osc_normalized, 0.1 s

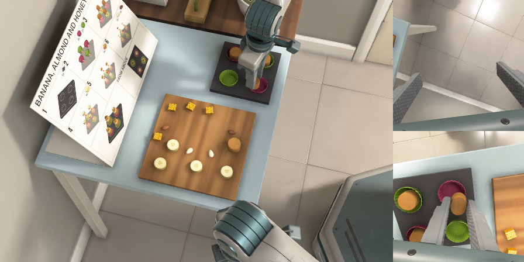R 464 -430 65, 1 0 -100, 74 67 1, 28. L 688 78 260, 0 0 -100, 0 100 0, 128. Base. Camera 802 283 1307, -10 -44 -89, -96 27 -2

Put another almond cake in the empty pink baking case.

[-0.005, -0.004, -0.004, 0.000, 0.000, 0.000, 0.58, 0.000, 0.000, 0.000, 0.000, 0.000, 0.000, -1.00, 0.000, 0.000, 0.000]
